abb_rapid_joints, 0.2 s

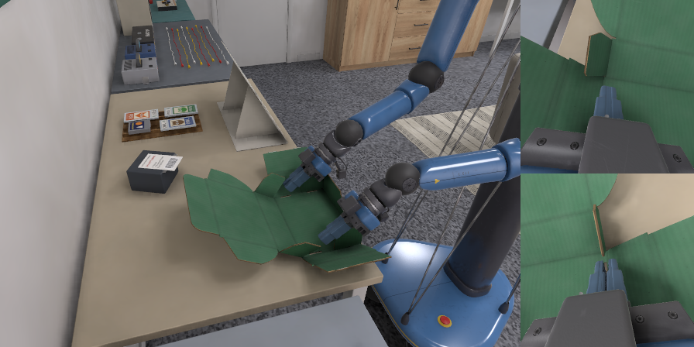R joints -20 9 72 -25 -35 33, 621 -77 838, 76 2 -65, 2 -100 0, 6. L joints -10 2 81 -14 -33 19, 606 157 852, 78 1 -62, 1 -100 0, 0. Torso joints 762. Base. Camera 902 725 1492, -19 -79 -58, -97 25 -1
T_ROB_R: MoveAbsJ [-19.8,8.5,71.6,-24.9,-34.7,33.5], vmax, fine, tool0;
T_ROB_R: g_MoveTo 6.2;
T_ROB_L: MoveAbsJ [-9.6,1.8,81.4,-14.3,-33.2,18.7], vmax, fine, tool0;
T_ROB_L: g_MoveTo 0.0;
Set_torso [762.4];
Set_base [0.0,0.0,0.0];

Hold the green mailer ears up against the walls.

T_ROB_R: MoveAbsJ [-19.9,8.6,71.5,-25.1,-34.7,33.7], vmax, fine, tool0;
T_ROB_R: g_MoveTo 0.0;
T_ROB_L: MoveAbsJ [-9.5,1.9,81.3,-14.2,-33.5,18.6], vmax, fine, tool0;
